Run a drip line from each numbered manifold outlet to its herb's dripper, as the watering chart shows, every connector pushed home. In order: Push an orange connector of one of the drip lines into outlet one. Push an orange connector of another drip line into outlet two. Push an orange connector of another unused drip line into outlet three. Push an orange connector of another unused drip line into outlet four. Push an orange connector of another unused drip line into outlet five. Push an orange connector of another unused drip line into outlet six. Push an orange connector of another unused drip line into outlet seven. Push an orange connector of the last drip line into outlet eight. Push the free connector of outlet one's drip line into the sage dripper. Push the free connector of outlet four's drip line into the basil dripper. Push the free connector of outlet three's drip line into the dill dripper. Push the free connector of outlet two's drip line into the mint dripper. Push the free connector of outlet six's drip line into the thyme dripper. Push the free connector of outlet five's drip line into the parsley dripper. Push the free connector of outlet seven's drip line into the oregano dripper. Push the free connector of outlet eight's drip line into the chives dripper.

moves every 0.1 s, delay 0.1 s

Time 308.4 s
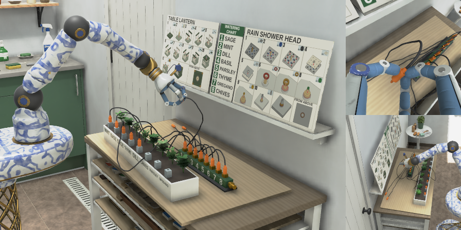C518 R514633706571566474447525419007t500485632i507507631m494507631e412553681

R510487449493497491500e488492485
R508488448492497491500e489493484
R506490448491497491500
R503492449491497491500t500514491i488490489m512489488
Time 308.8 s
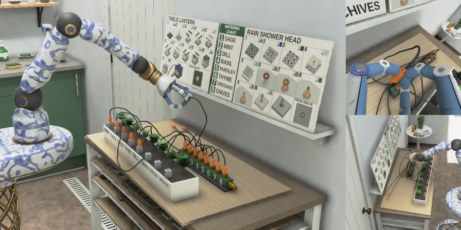C518 R518627684579553470453522415006t500485632i506507631m494507631e406550675

R500493449491497491500
R496495448491497491500t500513492i489490490m511490489
R492499448491497491500t500514491i488490489m512489488
R488501448490496491500
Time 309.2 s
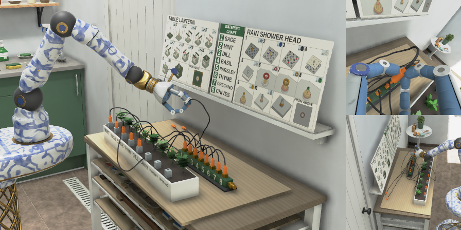C518 R518624662587538468459516410006t500485632i506507630m494507631e403548669

R483505450489495491500t500513492i489490490m511490489
R478509453489495492500t500515491i487489488m513489487e496506470
R475513457489495492500t500516489i485488486m515488485
R472517461489495493500t500518488i484487484m516487483
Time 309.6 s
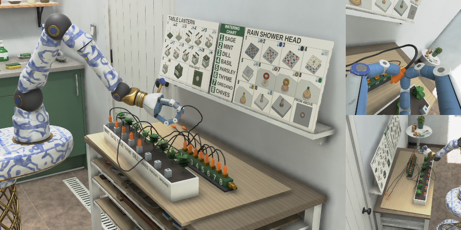C518 R510626641592523469467506406006t500485633i506507631m494507631e400549658

R469523465490494494500
R468528469490494494500
R471535474490493495500
R476539480490493496500
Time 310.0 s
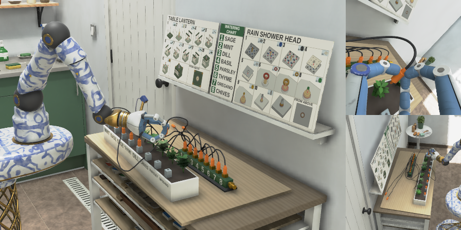C518 R496636627596511474475495403006t500485632i506507631m494507631e401555645

R484538487491494497500
R492531494493495498500
R498519498t500516489i485488486m515487485
Rt500513492i489490490m511490489
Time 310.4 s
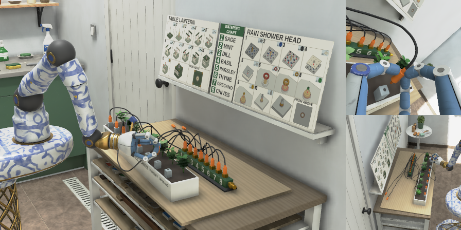C518 R491651622598505481482484403006t500485633i506507631m494507631e407568632

hold
hold
hold
R497505501498500497500
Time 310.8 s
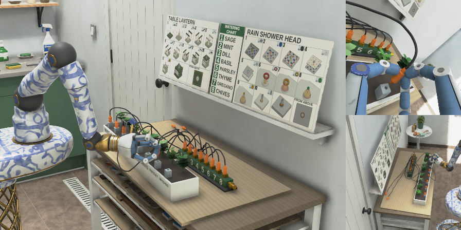C518 R491652622598505482483484403006t500485633i506507631m494507631e408570631

R495509502496500493500
R498510501t500514491i488490489m512489488
R501507499
R503505498m511490489
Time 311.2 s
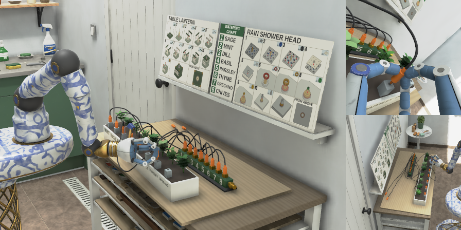C518 R490655623598498482482482403006t500485633i506507631m494507631e411576628

R503504497
R501506499
R498506500
R498505500m512489488
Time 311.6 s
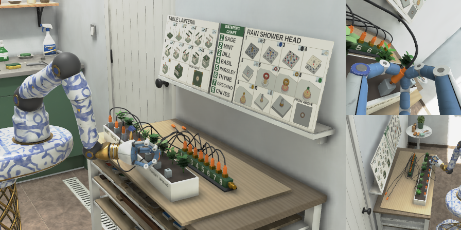C518 R490657622598498482482482403006t500485633i506507631m494507631e412578628

R500504500500500500500t500516489i486488486m514488486
Rt500517488i484487484m516487484
Rt500518487i483487483m517486482
hold
R499505500
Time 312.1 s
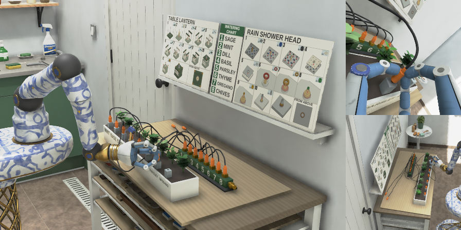C518 R490657622598498482481482403006t500485633i506507631m494507631e412579627

R499509500
R500510500
R500511500
hold
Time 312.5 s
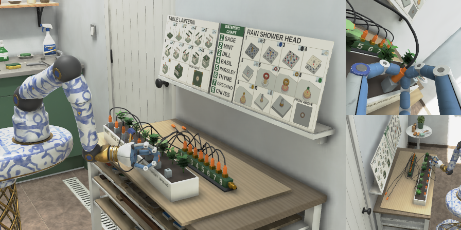C518 R490659622598497482481482403006t500485633i507507631m495507631e413581627

hold
hold
R500503499
R500500499
R499498499
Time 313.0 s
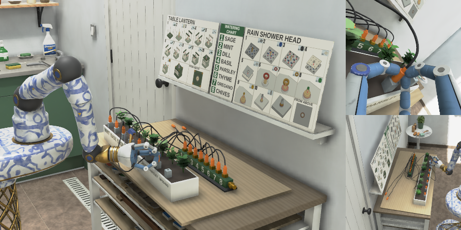C518 R490659622598498482482482403006t500485633i507507631m495507631e413581627

R499497500
R500497500
hold
hold
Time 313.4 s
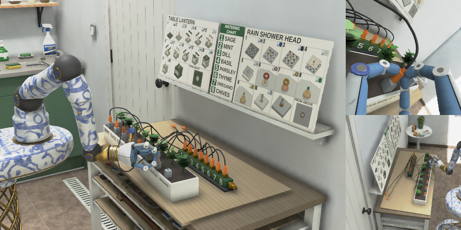C518 R490659622598498481481482403006t500485633i506506631m494507631e413580627

hold
R500499500m517487482
Rt500513491i490491489m511491488
Rt500501497i503499497m497498497
Rt500493499i513504501m488504501
R499500500t500492500i515505503m486505502
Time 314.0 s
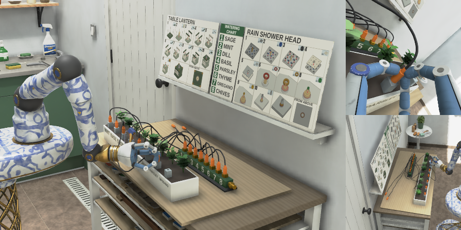C518 R490658622598498482481482403007t500484633i506507630m493507631e413580627

R499500500t500493502i515505504m486505503
R499498500t500497500i506503501m494502501
R497495501t500500499i501501500m499500500
R492493502t500501500
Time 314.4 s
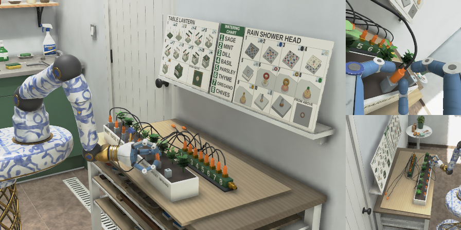C518 R490658622598498482482482403032t500476633i521512633m479512633e412580627

R488490502
R489481503504502501500
R492471506508504502500
R494461513511506504500
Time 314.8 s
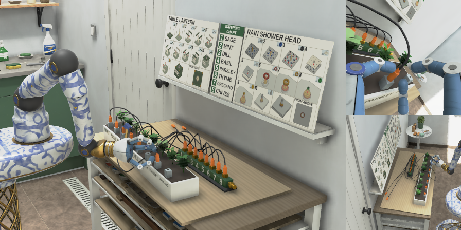C518 R486653623598499480481484403031t500477633i520512632m480511633e409574628

R494456520514508505500
R494457529515508505500
R495461536515508505500
R497466542515507506500
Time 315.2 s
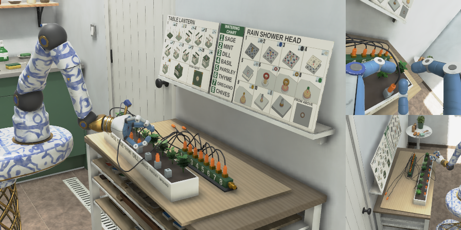C518 R483636631595510472471501404030t500477633i520512632m480511633e397553644

R499471546515507506500
R500476549514506505500
R501480550514505505500
R502485550513505505500
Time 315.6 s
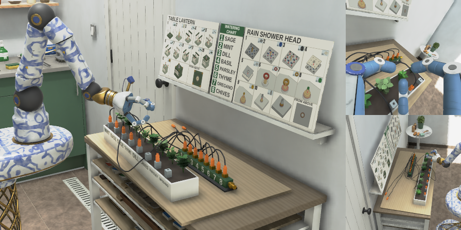C518 R483624650591523466462519410030t500477633i520512632m480511633e383540667

R503488550513505505500
R504492552512504505500
R505495553512504505500
R505498554512503505500
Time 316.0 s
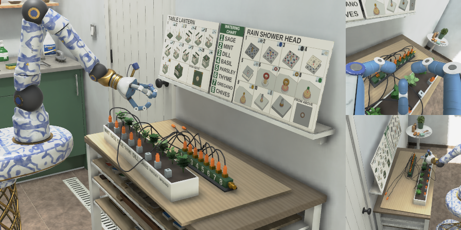C518 R484619672587536466454533417030t500477633i520512632m480511633e375537678

R506501553512503506500
R506503552512503506500e522505497
R507506551512503505500
R507509550512502505500
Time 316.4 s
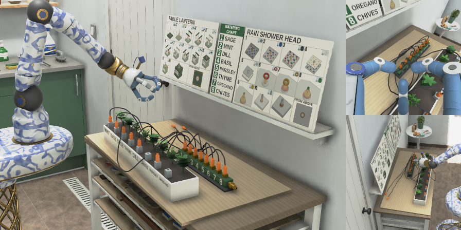C518 R486619695582548469448543426030t500477633i520512632m480511633e381538679

R508511550511501505500
R508513550511501505500
R509516549512501506500
R510519548512501506500
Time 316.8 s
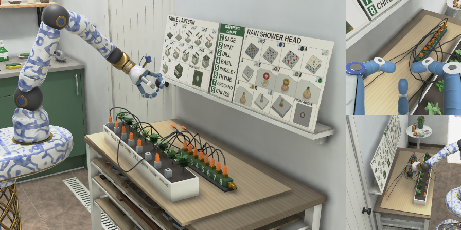C518 R489624717577559476442550436030t500477633i520512632m480511633e396544679

R510522547511500506500
R510525545511499506500e535525509
R511527542512499507500
R512530539512499507500
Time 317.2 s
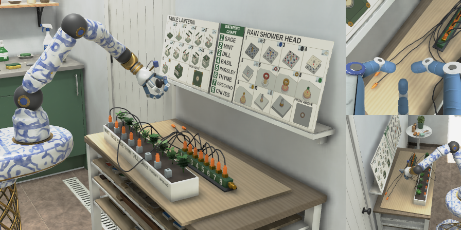C518 R493634737571569485436554445030t500477633i520512632m480511633e411553684

R512533538511499508500
R512535536511498509500
R513537532511497510500
R514540527510497511500
